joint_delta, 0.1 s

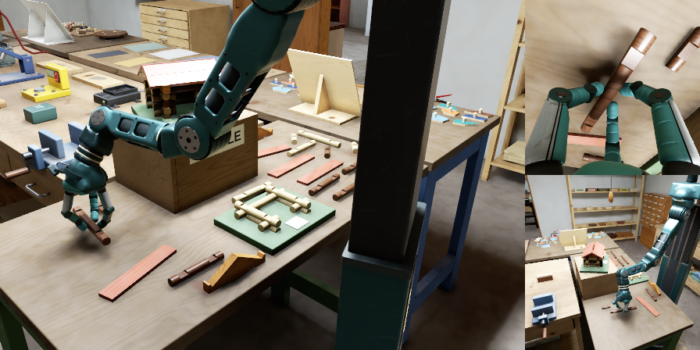R joints 8 26 66 38 -78 107, 552 4 47, 0 0 -100, -47 -88 0, 26, tips 0 -23 152, 17 10 152, -18 10 152. Torso joints 824. Base. Camera -189 755 648, 34 -83 -44, -92 -38 1

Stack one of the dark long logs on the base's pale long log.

R511431658481455590485t500504498i499496499m501497499 B500500500
